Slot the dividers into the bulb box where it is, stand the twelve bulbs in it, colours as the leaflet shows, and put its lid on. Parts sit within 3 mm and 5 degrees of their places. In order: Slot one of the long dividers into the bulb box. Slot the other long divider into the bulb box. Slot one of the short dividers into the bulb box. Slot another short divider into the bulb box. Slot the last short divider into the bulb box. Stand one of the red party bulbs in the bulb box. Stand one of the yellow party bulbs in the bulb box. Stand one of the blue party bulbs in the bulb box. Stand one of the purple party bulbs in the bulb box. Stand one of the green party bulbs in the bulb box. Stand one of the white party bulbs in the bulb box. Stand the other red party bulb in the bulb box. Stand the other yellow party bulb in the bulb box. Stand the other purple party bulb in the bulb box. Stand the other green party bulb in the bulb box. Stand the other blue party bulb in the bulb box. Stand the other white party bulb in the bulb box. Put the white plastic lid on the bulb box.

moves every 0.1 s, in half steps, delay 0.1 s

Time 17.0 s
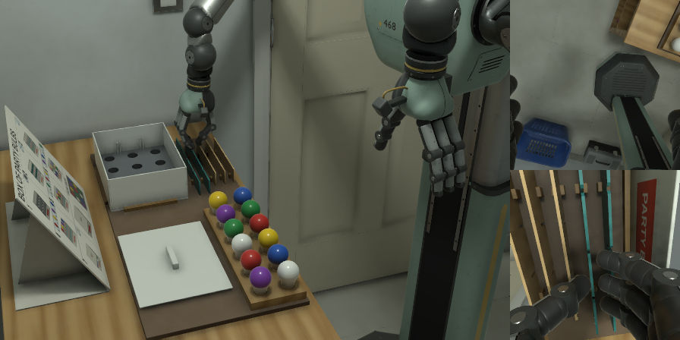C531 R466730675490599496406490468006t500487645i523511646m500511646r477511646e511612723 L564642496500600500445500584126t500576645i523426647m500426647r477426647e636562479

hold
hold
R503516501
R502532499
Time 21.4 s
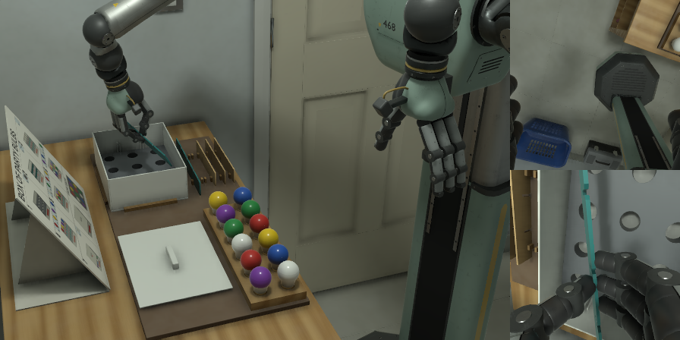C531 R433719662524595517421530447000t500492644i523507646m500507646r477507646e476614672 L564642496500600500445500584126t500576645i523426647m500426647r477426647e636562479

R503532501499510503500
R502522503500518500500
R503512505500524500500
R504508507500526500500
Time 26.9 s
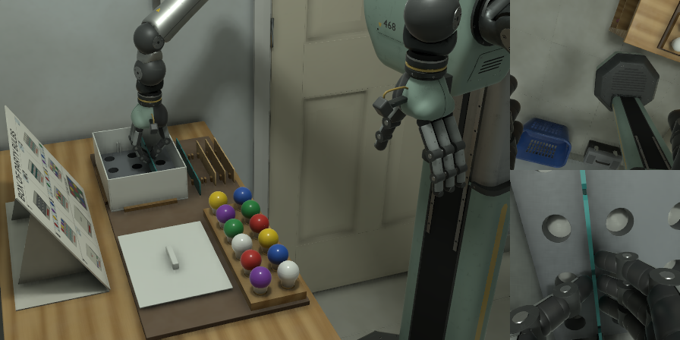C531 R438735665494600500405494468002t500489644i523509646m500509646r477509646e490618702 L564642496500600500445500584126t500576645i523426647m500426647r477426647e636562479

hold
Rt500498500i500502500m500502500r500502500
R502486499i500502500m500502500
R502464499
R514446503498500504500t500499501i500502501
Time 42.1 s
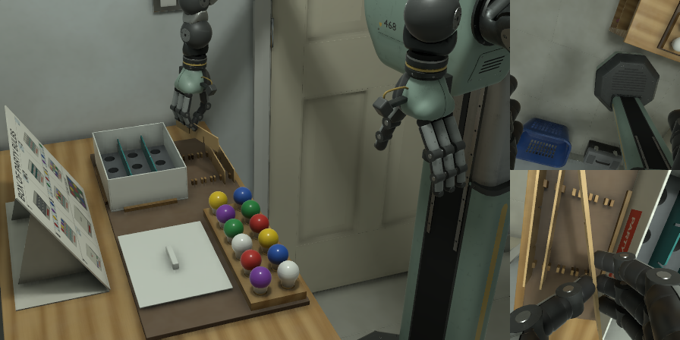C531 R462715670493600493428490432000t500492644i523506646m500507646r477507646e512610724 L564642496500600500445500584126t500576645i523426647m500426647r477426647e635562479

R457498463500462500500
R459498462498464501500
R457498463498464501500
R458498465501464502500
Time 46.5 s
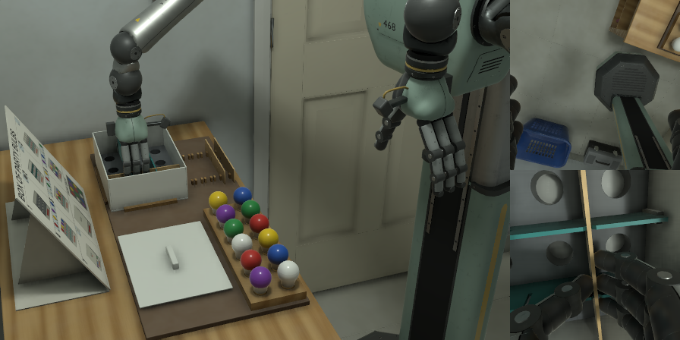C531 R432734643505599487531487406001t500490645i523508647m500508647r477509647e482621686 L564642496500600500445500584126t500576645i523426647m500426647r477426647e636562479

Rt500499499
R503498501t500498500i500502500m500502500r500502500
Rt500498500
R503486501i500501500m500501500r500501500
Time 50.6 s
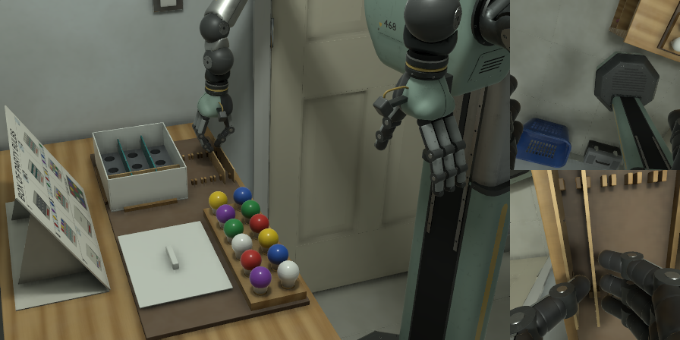C531 R478737680492600497406492468007t500487644i523512646m500512646r477512646e513611725 L564642496500600500445500584126t500576645i523426647m500426647r477426647e636562479

R503518501
R503508501
Rt500499501
hold
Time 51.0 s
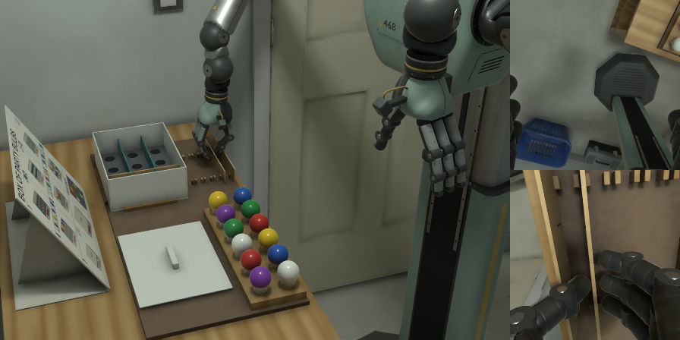C531 R477740680492600497406492468007t500487644i523512646m500512646r477512646e512612724 L564642496500600500445500584126t500576645i523426647m500426647r477426647e636562479

Rt500499501i500499500m500499500r500499500
Rt500503500i500496500m500496500r500496500
Rt500504500
Ri500496500m500496500r500496500
Rt500504500i500496500m500496500r500496500
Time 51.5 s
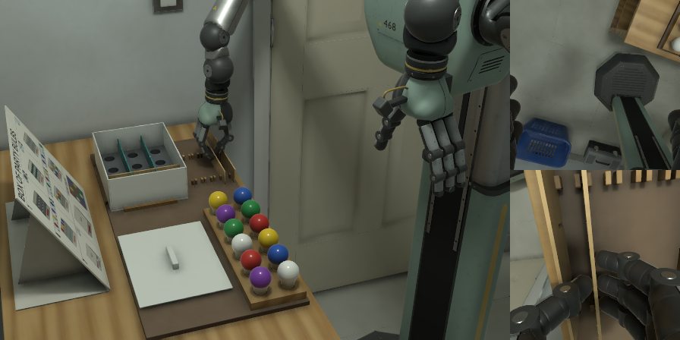C531 R478740680492600497406492468001t500490644i523509646m500509646r477509646e512612724 L564642496500600500445500584126t500576645i523426647m500426647r477426647e636562479

Rt500499500i500496500m500498500r500501500
Rt500504498i500499499m500498499r500498499
Rt500512494i500495497m500494497r500494497
Rt500520489i500491495m500490495r500490495
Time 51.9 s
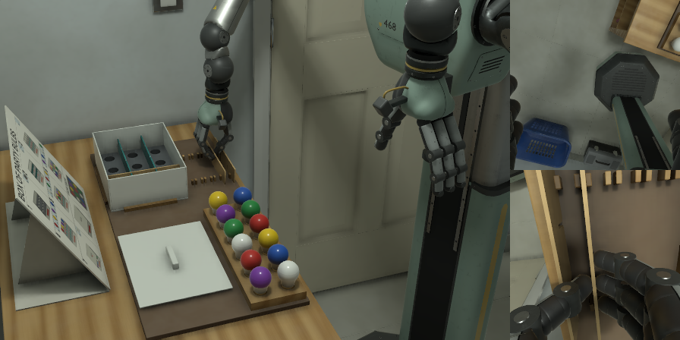C531 R478740680492600497406492468000t500490644i523507646m500507646r477508646e512612724 L564642496500600500445500584126t500576645i523426647m500426647r477426647e636562479

Rt500521488i500490495m500489495r500489495
R502496499t500520489
R502482499
R503464501
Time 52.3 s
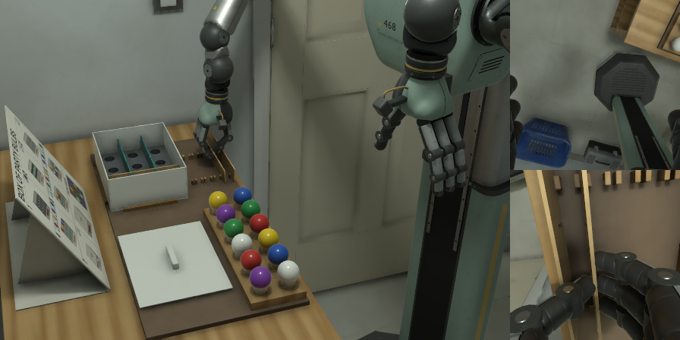C531 R478739680492600497406492468000t500492644i523507646m500507646r477507646e513612724 L564642496500600500445500584126t500576645i523426647m500426647r477426647e636562479

R502440499498498501500e538486523
R502420499498492501500e548486526
R498412497500480500500e545490526
R491418494500470500500e528492513
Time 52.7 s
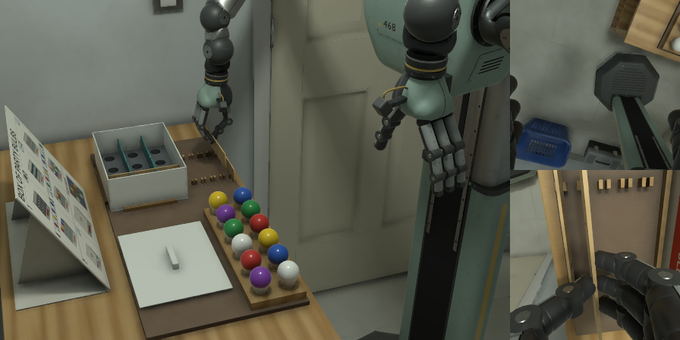C531 R477726680491600496407491463000t500492643i523507646m500507646r477507646e520609729 L564642496500600500445500584126t500576645i523426647m500426647r477426647e636562479

R474440486500464500500
R460466483500462500500
R449486480500462500500
R445496478500462500500
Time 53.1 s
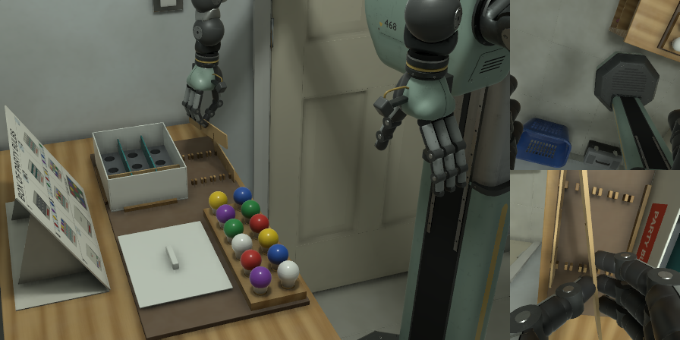C531 R469715676493600494423490437000t500492643i523507646m500507646r477507646e519608729 L564642496500600500445500584126t500576645i523426647m500426647r477426647e635562479

R447498477500464500500
R448498479501464502500
R448498479499464503500
R447498477498464501500
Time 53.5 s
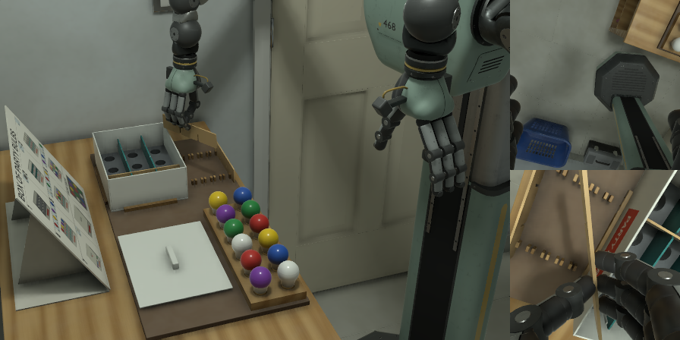C531 R458715672494600492441490420000t500492643i523507646m500507646r477507646e512610724 L564642496500600500445500584126t500576645i523426647m500426647r477426647e636562479

R445498478500462500500
R445498478501462502500
R444498476499462503500
R447500477498464501500
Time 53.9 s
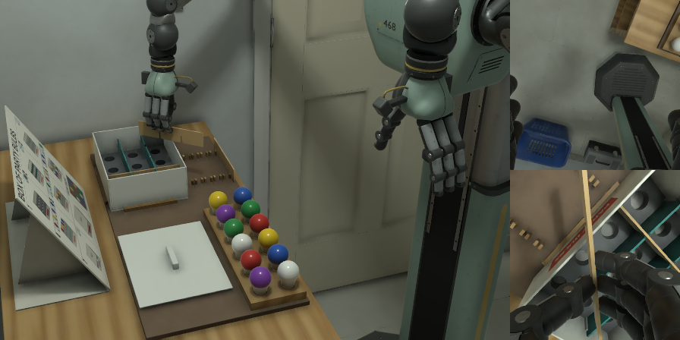C531 R444715666497599490469489405000t500492643i523507646m500507646r477507646e500612714 L564642496500600500445500584126t500576645i523426647m500426647r477426647e636562479

R447498477500464500500
R447498477501464502500e456500447
R448498479499464503500
R452496481499468503500
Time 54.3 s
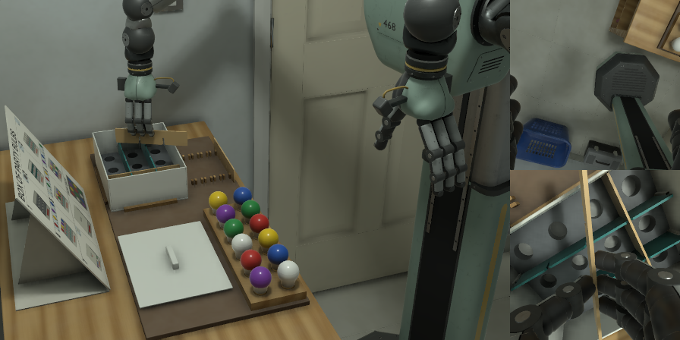C531 R432715661500599488496488401000t500492643i523507646m500507646r477507646e491613704 L564642496500600500445500584126t500576645i523426647m500426647r477426647e636562479

R467498486500476500500
R479496490500484500500
R491496497501492502500
hold
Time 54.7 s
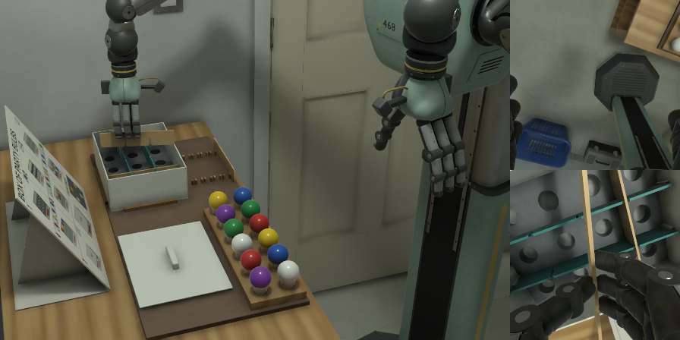C531 R426715659502599488510488401000t500492643i523507646m500507646r477507646e487613697 L564642496500600500445500584126t500576645i523426647m500426647r477426647e636562479

hold
hold
R502512499497500499500
R500528500494496499500
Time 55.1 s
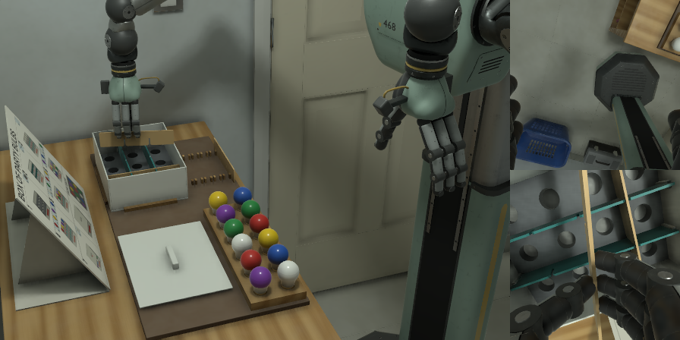C531 R427715659502599488510488401000t500492643i523507646m500507646r477507646e487613697 L564642496500600500445500584126t500576645i523426647m500426647r477426647e636562479

R502532499497488499500
R503530498498480501500t500518490i500490495m500488494
R502528496498476501500
R503528498500476500500
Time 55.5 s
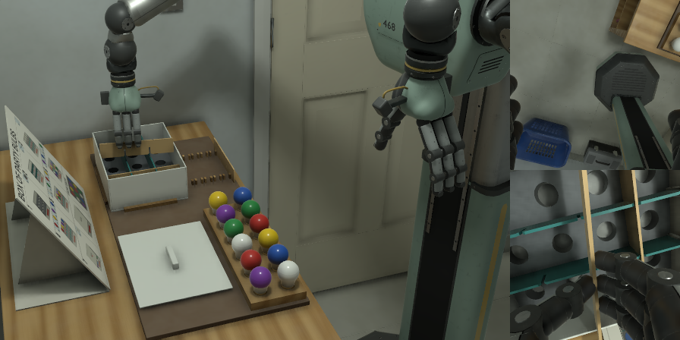C531 R426723658504599486520486403000t500492644i523507646m500507646r477507646e486616695 L564642496500600500445500584126t500576645i523426647m500426647r477426647e636562479

R502526496501482502500
R503526498501488502500
R503526501
R503524501
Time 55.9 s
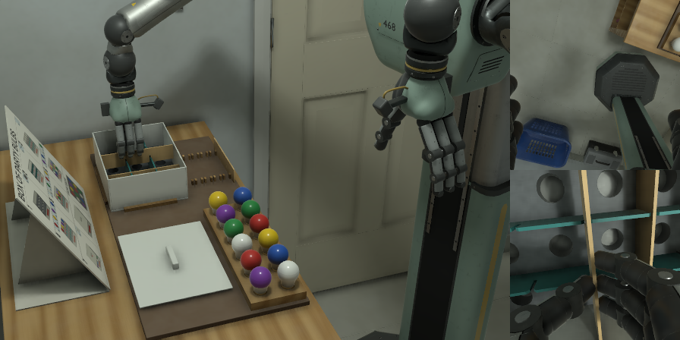C531 R426729658505599487532486406000t500492644i523507646m500507646r477507646e484619691 L564642496500600500445500584126t500576645i523426647m500426647r477426647e636562479

R503524501
R503520501
R503512501
hold
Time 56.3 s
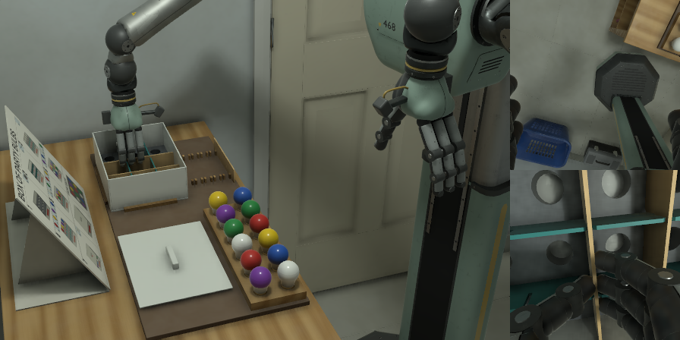C531 R427735658505599487532486406000t500492643i523507646m500507646r477507646e483622688 L564642496500600500445500584126t500576645i523426647m500426647r477426647e636562479

hold
Rt500514493i500492497m500491496r500492497
Rt500505498i500497499m500497499r500497499
Rt500499500i500501500m500501500r500501500
hold
R503498501t500499500i500501500m500501500r500501500
hold
Rt500499500i500501500m500501500r500501500
hold
R503494501t500499499
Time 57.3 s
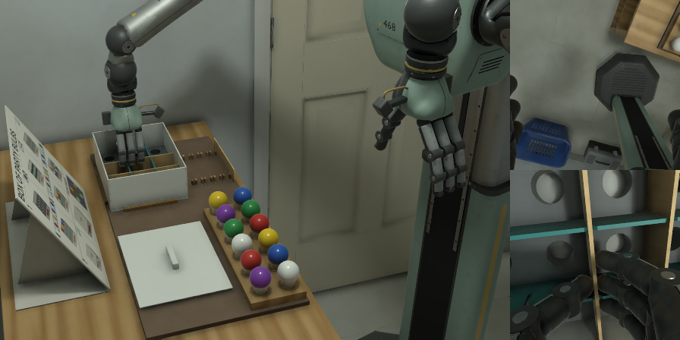C531 R427735658505599487532486406002t500489644i523509646m500509646r477510646e483622688 L564642496500600500445500584126t500576645i523426647m500426647r477426647e636562479

R503476501
R504456500
R512442504500508500500t500499501i500501500m500502500r500501500
R523442506500516500500t500498501i500502500r500502500
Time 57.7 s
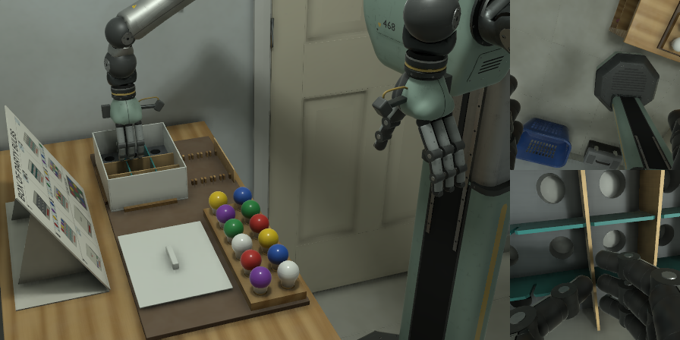C531 R427727658505599487530486406003t500489643i523510646m500510646r477510646e485618693 L564642496500600500445500584126t500576645i523426647m500426647r477426647e636562479

R534458512500526500500
R543480515502534499500m500501500
R547492517502536499500t500499501m500501500
R544496517500536500500t500499501
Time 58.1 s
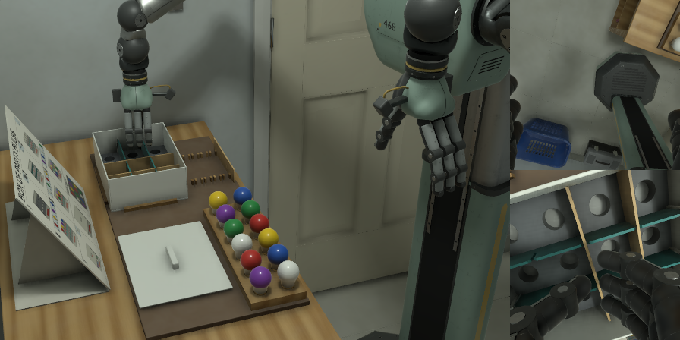C531 R435721661501599487508487401007t500487644i523511646m500512646r477512646e492615704 L565642496500600500445500584126t500576645i523426647m500426647r477426647e636562479

R545498518500536500500
R545498518500536500500
R547498517500536500500
R546498516499536498500
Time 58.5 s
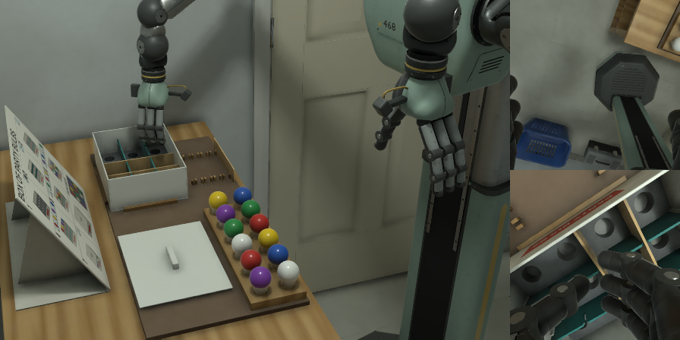C531 R443721665498599488483488402008t500486645i523511646m500512646r477512646e498614711 L564642496500600500445500584126t500576645i523426647m500426647r477426647e636562479

R547500517501536497500
R544498517502534499500
R544498517500534500500
R545498518500536500500
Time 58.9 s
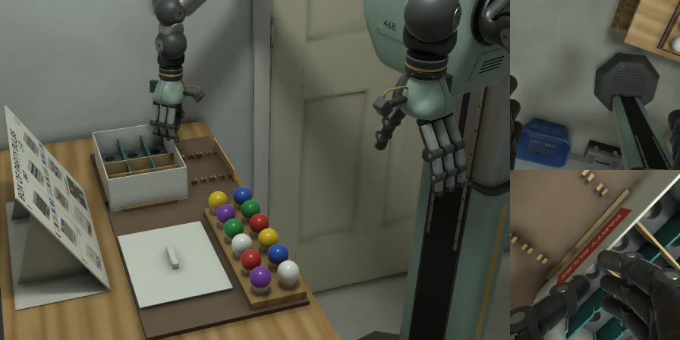C531 R453721669495599490458489410008t500486645i523511646m500512646r477512646e504612718 L564642496500600500445500584126t500576645i523426647m500426647r477426647e636562479

R545498518502536499500
R547498517502536499500
R547500517500536500500
R545500518500536500500
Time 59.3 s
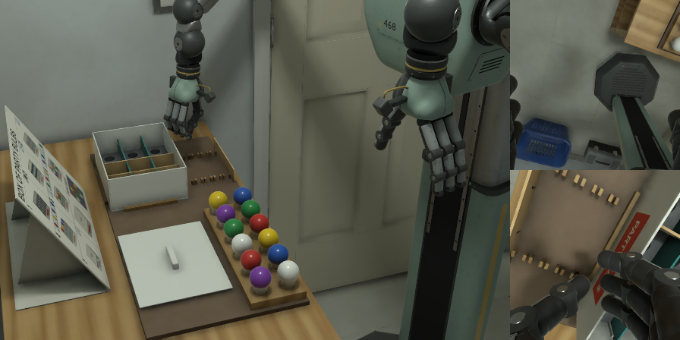C531 R464721674493599492432489428008t500486645i523511646m500512646r477512646e513609725 L564642496500600500445500584126t500576645i523426647m500426647r477426647e636562479

R545500518501536497500
R547500517501536497500e528498518 Le497500499
R547502517500536500500
R547508517500534500500
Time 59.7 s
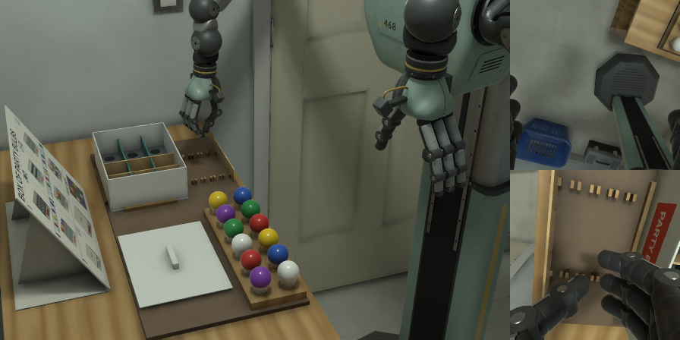C531 R472722677492600495416490446008t500486645i523511646m500512646r477512646e518608728 L564642496500600500445500584126t500576645i523426647m500426647r477426647e636562479

R552518521501532497500
R548526519502530499500
R538530514500518500500
R522528508500506500500
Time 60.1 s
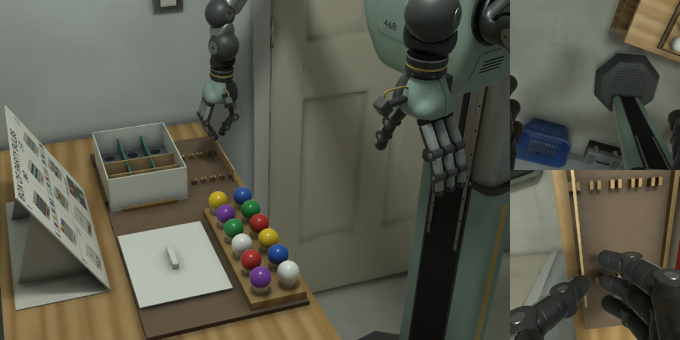C531 R482727681492600497406491467008t500486645i523511646m500512646r477512646e522607730 L565642496500600500445500584126t500576645i523426647m500426647r477426647e636562479

R512518504
hold
hold
hold
R503514501
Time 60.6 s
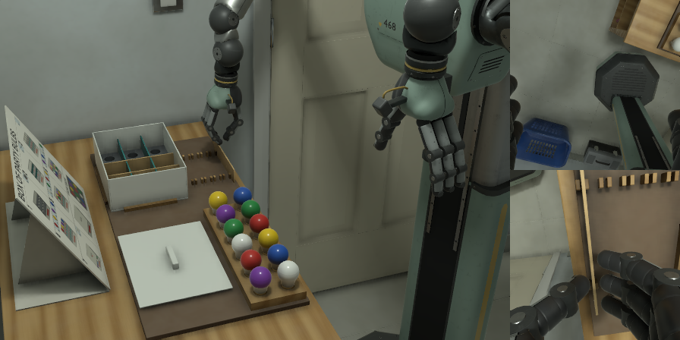C531 R484730682492600497406492468008t500486645i523511646m500512646r477512646e522607730 L564642496500600500445500584126t500576645i523426647m500426647r477426647e636562479

R500532500
R501538502
R500536500
R503526501
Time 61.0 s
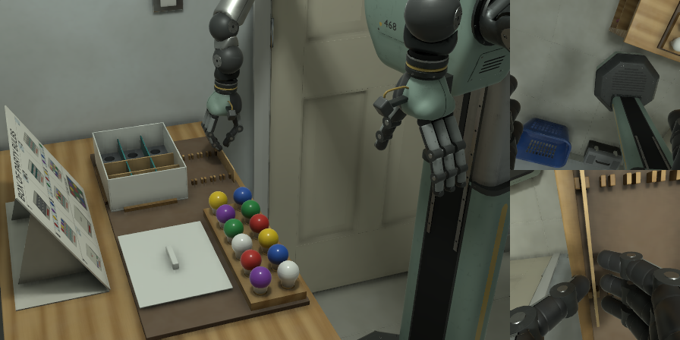C531 R483736682492600497406492468008t500486645i523511646m500512646r477512646e518609728 L564642496500600500445500584126t500576645i523426647m500426647r477426647e636562479

R503518501
R503508501
hold
hold
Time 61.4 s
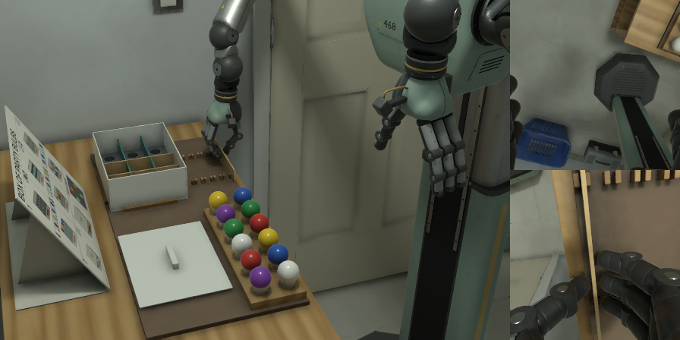C531 R483740682492600497406492468008t500486645i523511646m500512646r477512646e515611726 L564642496500600500445500584126t500576645i523426647m500426647r477426647e636562479

Rt500502500m500499500r500499500
Rt500505500i500496500m500495500r500496500
Rt500505500
Rt500505500m500495500r500496500
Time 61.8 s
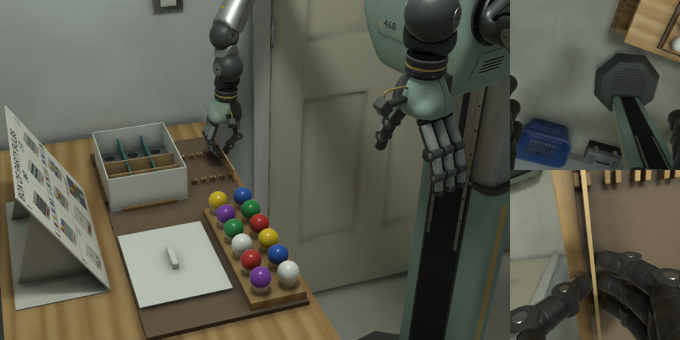C531 R483740682492600497406492468002t500489645i523509646m500509647r477509646e515611726 L564642496500600500445500584126t500576645i523426647m500426647r477426647e636562479

R503496501t500501500i500496500m500495500r500496500
R502482499i500496500m500500499r500501500
R502464499t500506497i500499499m500498498r500498499
R503440498500496500500t500515493i500496498m500494497r500494498
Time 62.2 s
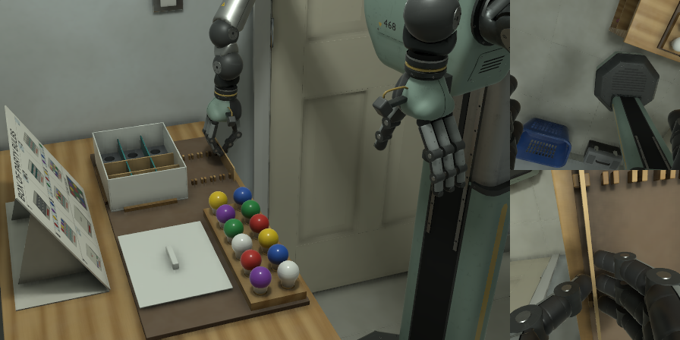C531 R483737682492600497406491468001t500490646i523507647m500508646r477508646e518609728 L564642496500600500445500584126t500576645i523426647m500426647r477426647e636562479

R502420499500492500500t500522488i500492495m500489495r500489495e549484528
R497414499500480500500t500523487i500489495m500488495r500488495
R486416497498470501500m500488495
R471442495500466500500t500521488
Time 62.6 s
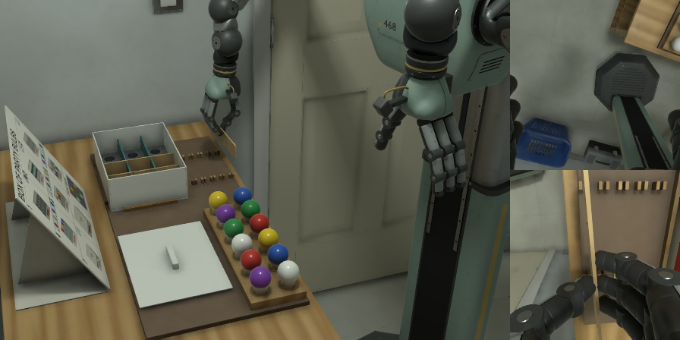C531 R482721682492600496410491458000t500492644i523507646m500507646r477507646e526606732 L565642496500600500445500584126t500576645i523426647m500426647r477426647e636562479

R452466493500462500500
R440486491500462500500
R434496490500462500500
R435500492500464500500
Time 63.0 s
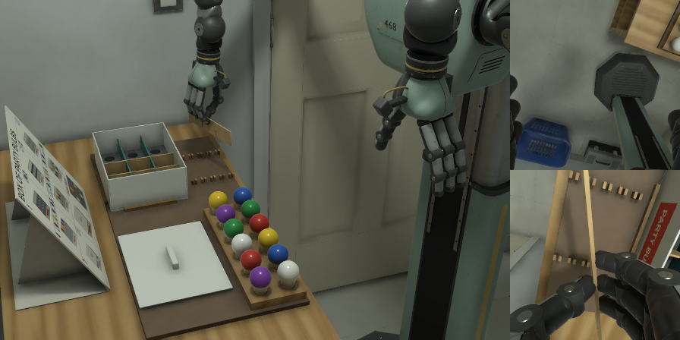C531 R471715680493600493425490434000t500492644i523507646m500507646r477507646e524606731 L564642496500600500445500584126t500576645i523426647m500426647r477426647e635562479

R435498492500464500500
R435498492499464503500
R435498492499462503500
R435498492501462502500
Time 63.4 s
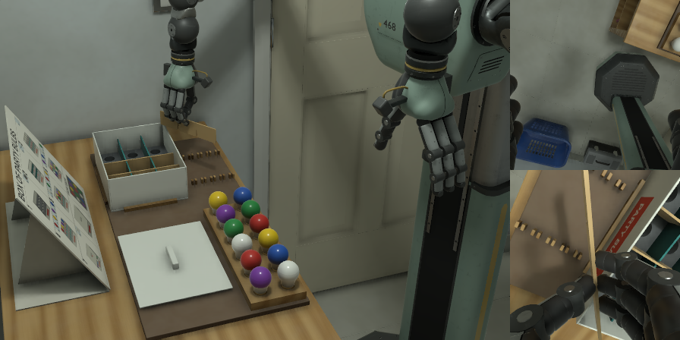C531 R455715678495599491450490414000t500492644i523507646m500507646r477507646e512609724 L564642496500600500445500584126t500576645i523426647m500426647r477426647e636562479

R434498490501464502500
R432500491500464500500
R434498493500462500500
R434498490499462503500
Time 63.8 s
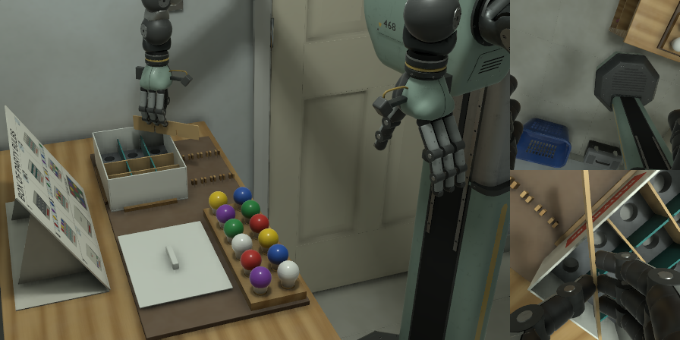C531 R441715676498599489472489405000t500492644i523507646m500507646r477507646e504612717 L564642496500600500445500584126t500576645i523426647m500426647r477426647e636562479

R435498492499462503500e448508445
R440498491501466502500e449506440
R442496492501468502500e454504437
R459498496501474502500e462506448
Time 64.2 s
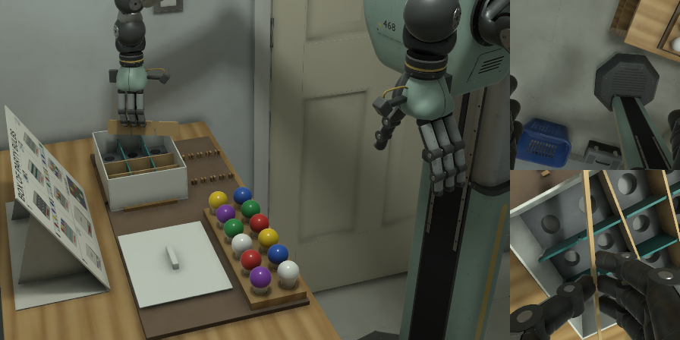C531 R427715674501599488499488401000t500492644i523507646m500507646r477507646e493614706 L564642496500600500445500584126t500576645i523426647m500426647r477426647e636562479

R472496497501484502500
R490498499
R500496500500498500500
hold
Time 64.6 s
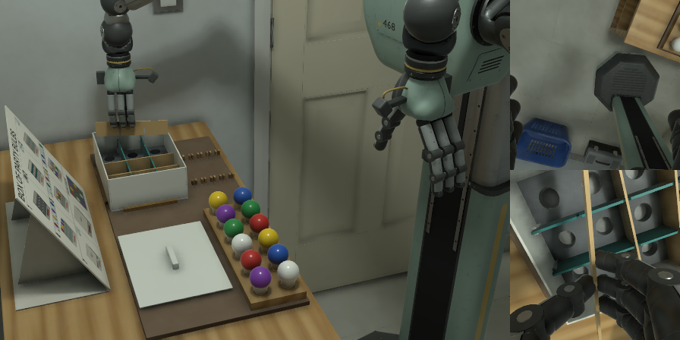C531 R421715674502599488510488401000t500492644i523507646m500507646r477507646e487615698 L564642496500600500445500584126t500576645i523426647m500426647r477426647e636562479

hold
R503514498501498502500
R502530496501494502500
R502534496500486500500
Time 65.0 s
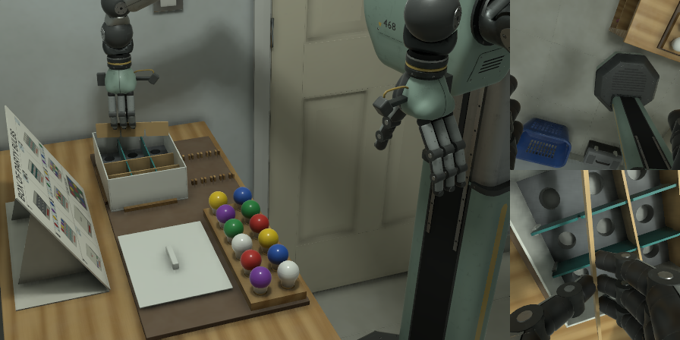C531 R422718673502599489511489401000t500492644i523507646m500507646r477507646e487615698 L564642496500600500445500584126t500576645i523426647m500426647r477426647e636562479

R502530496500478500500
R502526496500474500500t500520489i500488494r500488494
R504524495500476500500
R503524498501484502500
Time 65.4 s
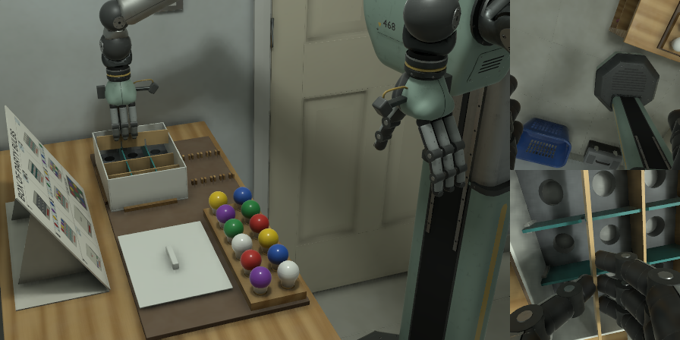C531 R422725673504599489527488404000t500492644i523507646m500507646r477507646e485619693 L564642496500600500445500584126t500576645i523426647m500426647r477426647e636562479

R503526498501490502500
R503526501
R503524501
R503522501
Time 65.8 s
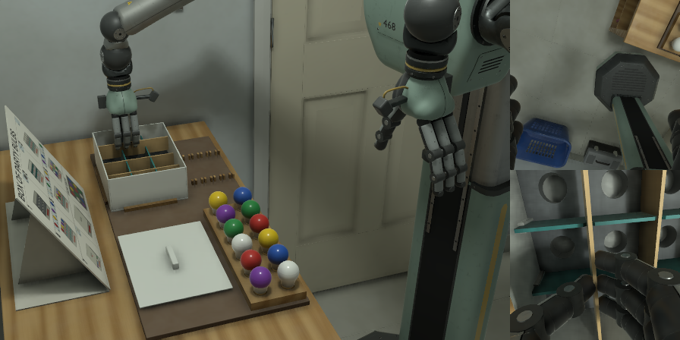C531 R422731672505599489533488406000t500492644i523507646m500507646r477507646e484622690 L564642496500600500445500584126t500576645i523426647m500426647r477426647e636562479

R503520501
hold
R504500500
hold
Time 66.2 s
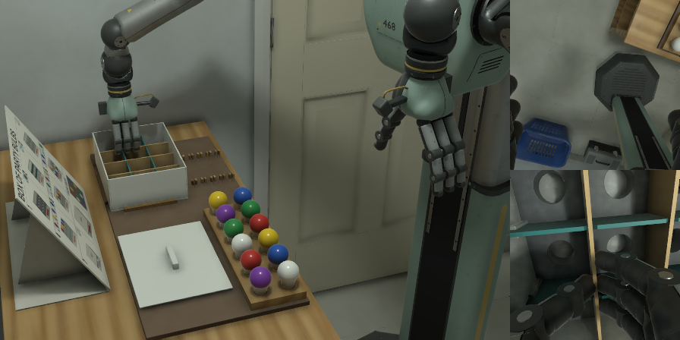C531 R422735672505599489533488406000t500492644i523507646m500507646r477507646e483625687 L564642496500600500445500584126t500576645i523426647m500426647r477426647e636562479

hold
Rt500515492i500491496m500491497r500491496
Rt500505498i500497499m500497499r500497499
Rt500499500i500501500m500501500r500501500
hold
Ri500501500m500501500r500501500
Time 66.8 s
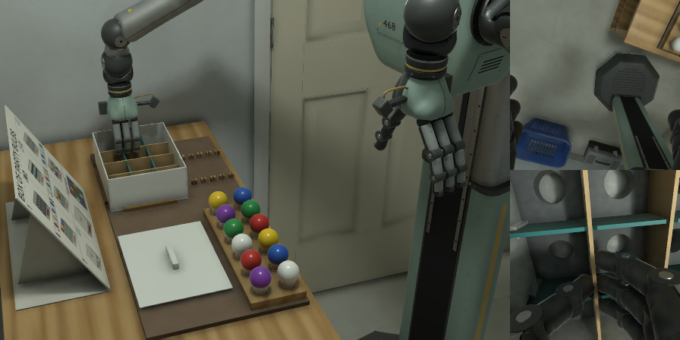C531 R422735672504599489533488406000t500491645i523508646m500508647r477508646e483624688 L564642496500600500445500584126t500576645i523426647m500426647r477426647e636562479

Rt500500499i500501500m500501500
Rt500498500i500503500m500503500r500503500
Rt500497499r500503499
Ri500501500
Rt500498500r500501500
